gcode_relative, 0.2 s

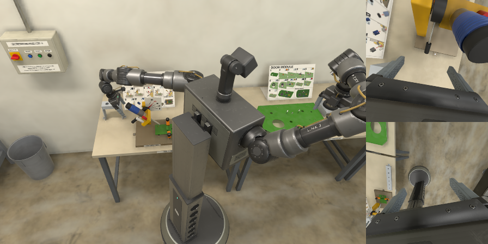R 409 -285 652, 0 0 -100, 0 -100 0, 110. L -220 677 221, 35 -16 -92, -42 -91 0, 110. Base. Camera -532 -573 1341, 39 59 -71, 85 -52 3

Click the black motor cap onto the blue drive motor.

T2 G91 G1 X-20.2 Y9.0 Z21.3
